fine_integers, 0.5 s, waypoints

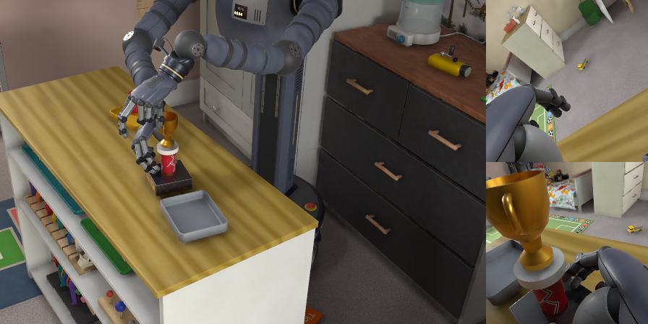R 697 96 52, 16 72 -68, 99 -14 8, 52, tips 15 13 125, 24 80 125, 6 80 126, -10 40 67, -21 39 60. L 784 106 202, 14 -2 -99, -93 34 -14, 84, tips 19 3 125, 24 -96 126, 7 -96 126, -10 -40 66, -21 -39 59. Camera 1821 978 960, -73 -42 -53, -52 85 4
69676,9620,5237,-18687,-16877,-8958,5196,1505,1330,12458,2388,8013,12543,627,8040,12551,-982,3997,6659,-2075,3912,5962,78406,10576,20182,-17456,24856,-1487,8405,1885,267,12476,2367,-9633,12552,653,-9643,12561,-978,-3967,6560,-2146,-3917,5939

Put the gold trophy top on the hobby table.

69758,9416,4059,-18859,-16886,-8751,5691,807,845,12392,2386,8032,12545,414,8332,12651,-989,4003,6677,-2087,3943,5970,71800,11840,19682,-15646,26442,-942,8455,1493,310,12481,2362,-9689,12544,649,-9703,12557,-981,-3963,6542,-2126,-3917,5941
